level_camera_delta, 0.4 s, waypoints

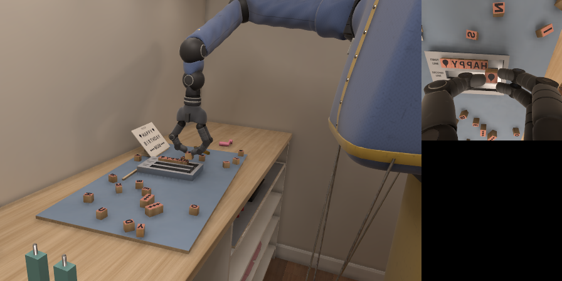R -58 370 1111, -1 100 -1, 96 1 -29, 19, tips 0 -22 159, 15 19 160, -15 19 160. Base. Camera 455, 1 28 96, 100 -5 0

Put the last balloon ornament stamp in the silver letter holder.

R510510509500500499485t500503498i500497499m500497499 B500500500
